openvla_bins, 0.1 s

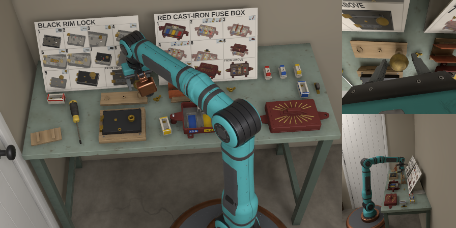R -130 -119 1932, 4 62 79, 95 -26 15, 66. Camera 1521, -4 -62 -78

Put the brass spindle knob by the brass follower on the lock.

128 128 128 128 128 128 60
